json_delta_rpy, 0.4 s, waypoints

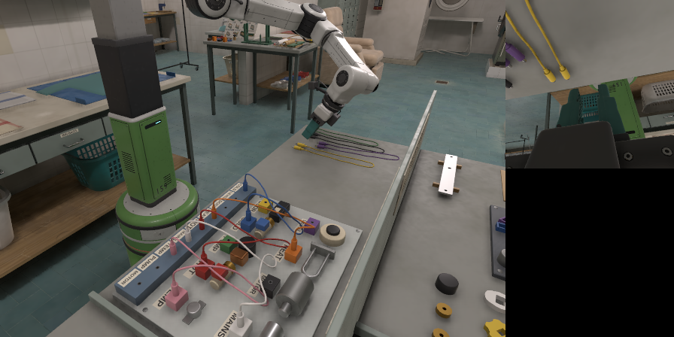R 644 101 100, -51 1 -86, -2 -100 0, 22. Base. Camera 1000 -837 535, -45 73 -50, 85 52 -1

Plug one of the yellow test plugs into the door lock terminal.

{"arm": {"position": {"x": -14.2, "y": 49.5, "z": -38.9}, "rotation": {"roll": 0.7, "pitch": 6.8, "yaw": 1.5}}}
